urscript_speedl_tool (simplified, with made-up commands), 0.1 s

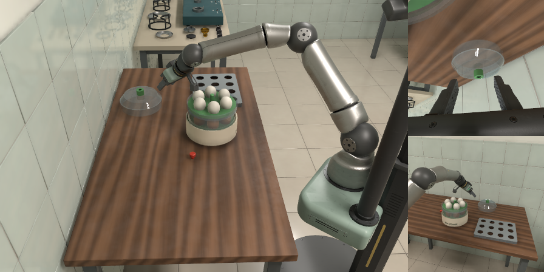R -143 704 1283, -49 75 45, -68 0 -73, 54. Base. Camera 872, 0 60 80, 100 0 0

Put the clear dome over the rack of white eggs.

speedl(in_tool([-0.108, 0.010, 0.224, -0.01, -0.23, -0.01]), a=5)
rq_move(130)
set_base([0.000, 0.000, 0.00])
